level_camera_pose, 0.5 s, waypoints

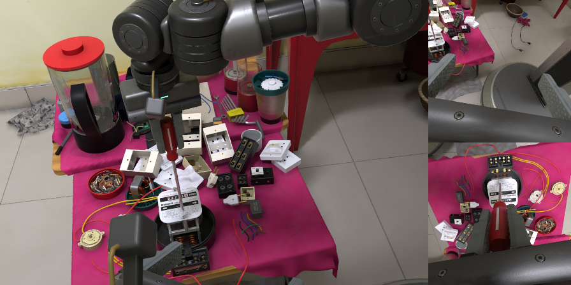R -116 509 588, 0 100 0, -95 0 -30, 20. L -19 380 250, 39 49 78, 91 -5 -42, 110. Camera 808, -6 66 75, 100 9 0
R471627397500600500405500470020 L495595312539549578591495458110

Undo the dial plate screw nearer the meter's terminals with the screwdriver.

R470627397500600500431500572000
